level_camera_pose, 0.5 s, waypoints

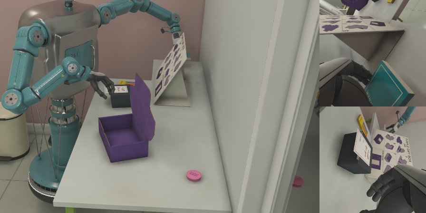R -202 807 1602, 56 79 -25, 51 -8 86, 29, tips 15 25 125, 21 68 126, 5 69 125. L 168 853 2295, 31 95 2, -3 -1 100, 81, tips 15 0 126, 21 -95 126, 4 -97 125. Base. Camera 933, 2 47 88, 100 -5 0
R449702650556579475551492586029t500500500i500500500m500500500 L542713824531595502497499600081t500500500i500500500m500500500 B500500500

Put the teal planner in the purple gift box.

R449701650556579475551492586028 L527712833531595501497500600066t501486501i499511501m500503500
